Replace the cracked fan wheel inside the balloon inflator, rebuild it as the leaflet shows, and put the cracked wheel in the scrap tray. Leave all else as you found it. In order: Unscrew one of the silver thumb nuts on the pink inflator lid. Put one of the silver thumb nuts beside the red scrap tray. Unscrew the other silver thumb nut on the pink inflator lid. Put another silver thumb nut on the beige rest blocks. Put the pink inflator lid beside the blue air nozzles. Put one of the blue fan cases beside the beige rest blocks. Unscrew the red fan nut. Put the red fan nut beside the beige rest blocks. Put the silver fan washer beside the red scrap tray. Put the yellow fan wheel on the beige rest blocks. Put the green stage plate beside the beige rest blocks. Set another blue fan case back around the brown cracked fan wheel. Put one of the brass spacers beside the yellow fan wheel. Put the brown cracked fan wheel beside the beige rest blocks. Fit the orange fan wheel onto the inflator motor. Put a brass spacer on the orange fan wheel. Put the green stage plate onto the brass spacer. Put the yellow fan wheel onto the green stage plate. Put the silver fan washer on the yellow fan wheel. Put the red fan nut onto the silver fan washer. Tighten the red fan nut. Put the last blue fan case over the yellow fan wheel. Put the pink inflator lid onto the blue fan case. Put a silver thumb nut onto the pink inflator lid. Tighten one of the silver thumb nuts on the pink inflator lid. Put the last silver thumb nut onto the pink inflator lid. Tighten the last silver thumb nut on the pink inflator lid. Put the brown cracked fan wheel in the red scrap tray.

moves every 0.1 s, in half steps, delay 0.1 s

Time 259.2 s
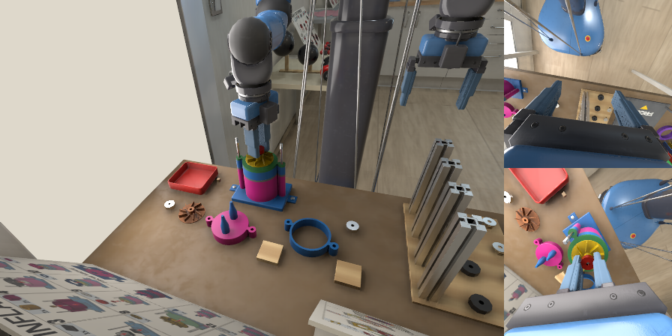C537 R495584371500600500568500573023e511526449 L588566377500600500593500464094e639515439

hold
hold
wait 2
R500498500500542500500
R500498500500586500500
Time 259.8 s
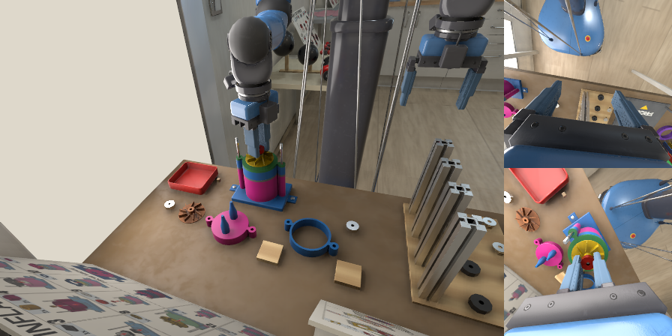C537 R495584371500600500577500564023e511526449 L588566377500600500593500464094e639515439

R500498500500600500500
R500498500500600500500
R500498500500600500500
R500498500500600500500
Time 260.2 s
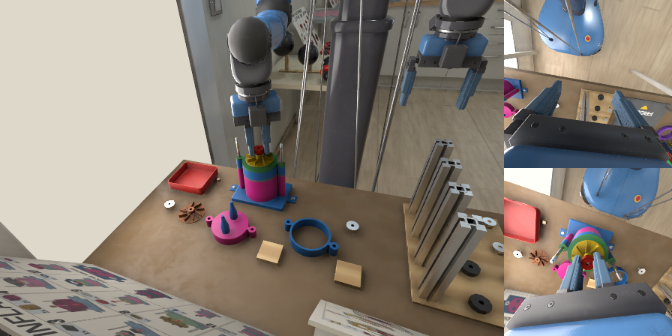C537 R495584371500600500600500493023e511526449 L588566377500600500593500464094e639515439

R500498500500600500500
R500498500499600502500
R499498502499600502500
R499498502500600500500
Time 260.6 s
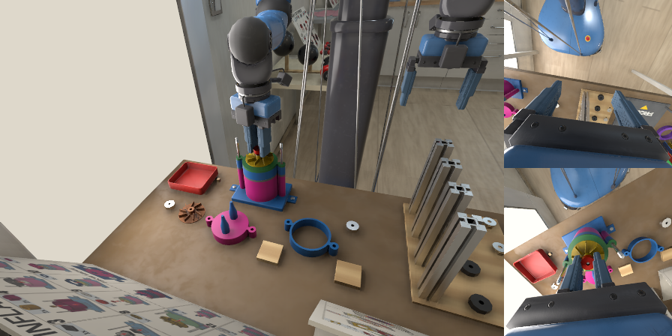C537 R495584371500600500567500426023e511526449 L588566377500600500593500464094e639515439

R500498500500600500500
R500498500502600501500
R499498502500600500500
R499498502500598500500
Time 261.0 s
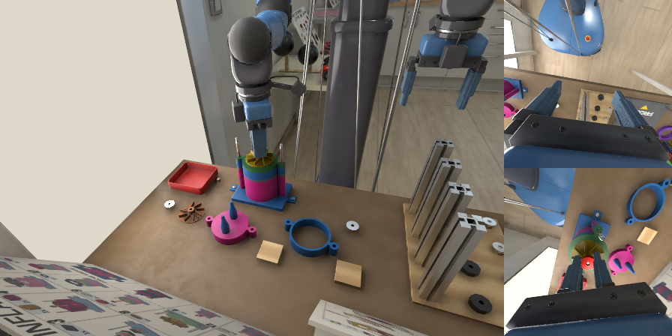C537 R495584371500600500497500400023e511526449 L588566377500600500593500464094e639515439

R499498502500588500500
R500498500502576501500
R500498500502560501500
R500498500500544500500
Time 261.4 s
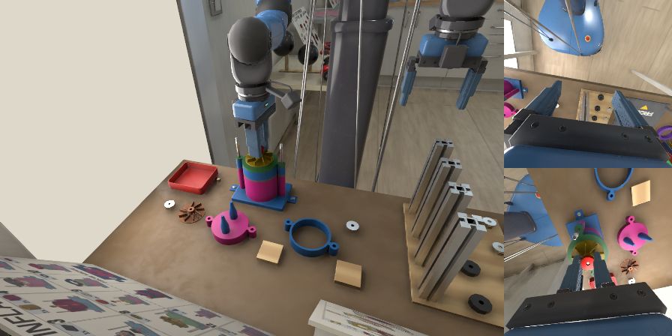C537 R495584371500600500445500417024e511526449 L588566377500600500593500464094e639515439

R500498500500526500500
hold
R500498500500504500500
hold
R500498500500504500514
R500498500500504500510
hold
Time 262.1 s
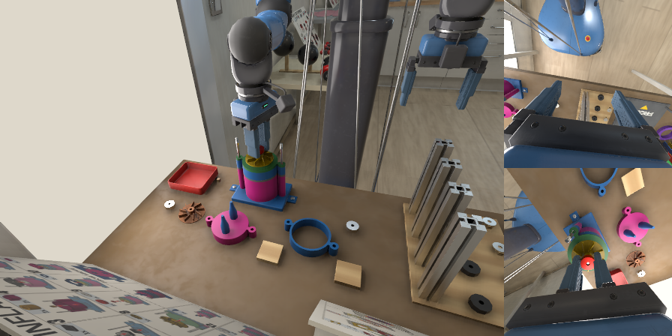C537 R495584371500600500436500423024e511526449 L588566377500600500593500464094e639515439

hold
hold
hold
hold
hold
